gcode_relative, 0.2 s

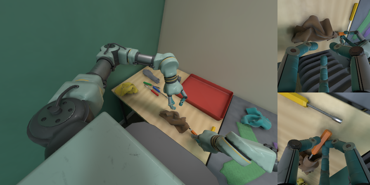R 396 -122 39, 31 15 -94, -93 23 -27, 10, tips 0 -16 145, 5 10 143, -7 9 143. L 436 68 150, -6 -48 -87, 53 -75 38, 32, tips 0 24 146, 21 -12 146, -21 -12 147. Base. Camera 85 49 598, 49 41 -77, 64 -77 0

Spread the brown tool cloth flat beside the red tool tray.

T1 G91 G1 X0.0 Y0.0 Z0.0 A0.0 B0.0 C0.0 S0.0
T2 G91 G1 X-3.2 Y-18.1 Z-3.9 A-1.3 B-3.1 C-6.5 S32.1
